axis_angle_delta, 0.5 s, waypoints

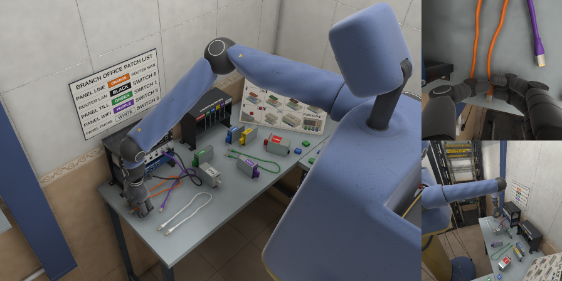R 736 218 3, 11 2 -99, -99 -11 -11, 0, tips 0 -13 158, 15 6 160, -15 12 159. Base. Camera -125 637 1205, 54 -51 -67, -69 -73 1

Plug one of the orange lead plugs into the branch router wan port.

position: -0.8 -0.1 2.2; rotation: -0.05 0.21 -0.98 4.4; thumb: 0.0 1.3 -0.9; index: 0.0 -1.1 -0.7; middle: 0.0 -1.1 -0.5
base: 0.0 0.0 0.0
